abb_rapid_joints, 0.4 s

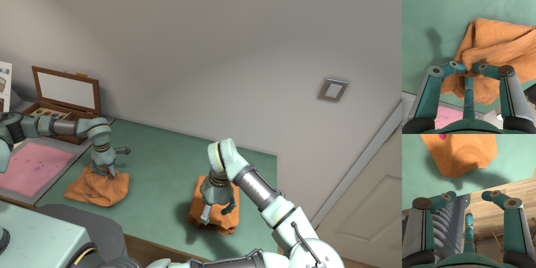R joints 125 73 -107 127 -113 121 -32, 344 -355 185, 0 0 -100, -71 -70 0, 55, tips 0 -36 147, 31 18 147, -31 18 147. L joints 85 29 -90 103 -129 108 -80, 480 107 34, 0 0 -100, -50 -86 0, 13, tips 0 17 144, 12 -7 142, -12 -7 142. Torso joints 263. Base. Camera -70 -363 819, 76 13 -63, 25 -96 10
T_ROB_R: MoveAbsJ [125.2,73.1,-106.8,127.1,-113.3,120.6,-32.0], vmax, fine, tool0;
T_ROB_R: g_MoveTo 55.2;
T_ROB_R: Set_thumb [0.0,-35.7,146.7];
T_ROB_R: Set_index [30.7,18.0,146.9];
T_ROB_R: Set_middle [-30.7,17.8,147.2];
T_ROB_L: MoveAbsJ [85.4,29.1,-90.1,103.5,-128.9,107.5,-80.1], vmax, fine, tool0;
T_ROB_L: g_MoveTo 13.3;
T_ROB_L: Set_thumb [0.0,16.9,143.5];
T_ROB_L: Set_index [11.5,-6.7,141.9];
T_ROB_L: Set_middle [-11.8,-7.0,142.2];
Set_torso [262.6];
Set_base [0.0,0.0,0.0];

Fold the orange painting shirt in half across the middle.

T_ROB_R: g_MoveTo 55.4;
T_ROB_R: Set_thumb [0.0,-35.6,146.7];
T_ROB_R: Set_index [30.7,18.2,146.9];
T_ROB_R: Set_middle [-30.1,18.0,147.1];
T_ROB_L: MoveAbsJ [85.6,29.1,-90.1,103.4,-128.8,107.6,-80.2], vmax, fine, tool0;
T_ROB_L: g_MoveTo 0.0;
T_ROB_L: Set_thumb [0.0,9.5,142.7];
T_ROB_L: Set_index [4.9,-2.8,141.4];
T_ROB_L: Set_middle [-5.3,-3.5,141.6];
Set_base [0.1,-0.1,0.0];
